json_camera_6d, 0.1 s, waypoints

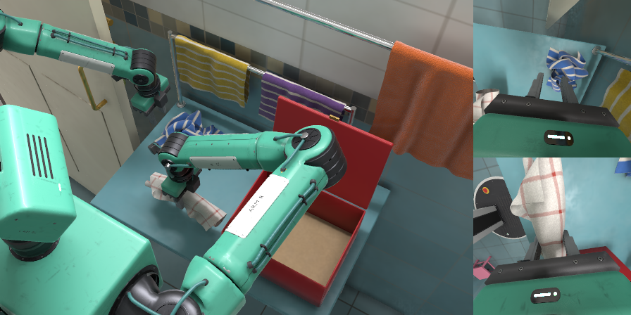R -136 105 1405, 2 57 82, 52 -71 48, 43. L -227 -123 1519, 6 51 86, 53 -75 40, 36. Base. Camera 1328, -1 -57 -82
{"right": {"position": [-0.136, 0.105, 1.405], "rotation": [-0.857, -0.416, 0.305, 0.516, -0.708, 0.482], "gripper": 0.043}, "left": {"position": [-0.227, -0.123, 1.519], "rotation": [-0.846, -0.431, 0.314, 0.530, -0.746, 0.403], "gripper": 0.036}, "base": [0.000, 0.000, 0.000]}

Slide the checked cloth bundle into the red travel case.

{"right": {"position": [-0.132, 0.077, 1.365], "rotation": [-0.856, -0.417, 0.306, 0.517, -0.704, 0.486], "gripper": 0.041}, "left": {"position": [-0.228, -0.123, 1.519], "rotation": [-0.846, -0.430, 0.316, 0.531, -0.738, 0.417], "gripper": 0.036}, "base": [0.000, -0.001, 0.000]}
